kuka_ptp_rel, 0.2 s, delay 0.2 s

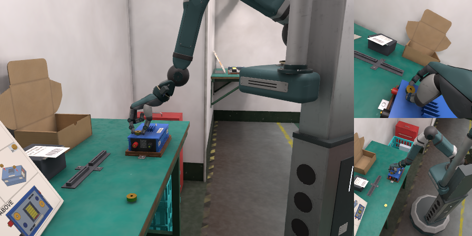R joints -58 48 118 -29 25, 326 473 81, -13 26 -96, 79 62 6, 9, tips 10 30 124, 18 64 126, 7 45 62. Torso joints 719. Base. Camera -556 841 376, 83 -50 -26, -52 -86 -1

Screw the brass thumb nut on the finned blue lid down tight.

GRIP(20.5)
SET_thumb({thumb_x 3.7, thumb_y -4.6, thumb_z 0.9})
SET_index({index_x -1.9, index_y 4.2, index_z 0.0})
SET_middle({middle_x 0.0, middle_y -1.0, middle_z 7.1})
